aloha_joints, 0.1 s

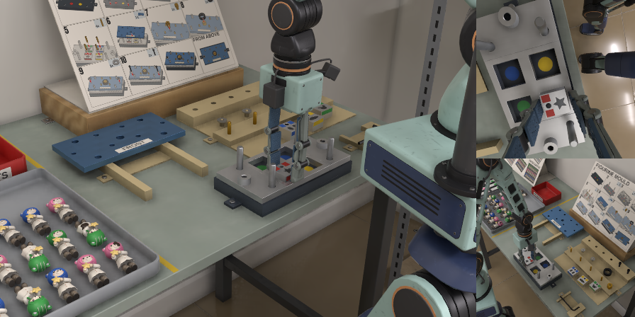R joints -40 27 -8 139 13 15 95, 295 171 860, 0 0 -100, -97 -25 0, 47. Torso joints 386. Base. Camera -579 741 1436, 77 -42 -48, -47 -88 2
[-0.701, 0.464, -0.139, 2.417, 0.232, 0.268, 1.667, 0.34, 0.386, 0.000, 0.000, 0.000]

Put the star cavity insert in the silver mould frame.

[-0.699, 0.463, -0.137, 2.421, 0.233, 0.263, 1.665, 0.36, 0.386, 0.000, 0.000, 0.000]
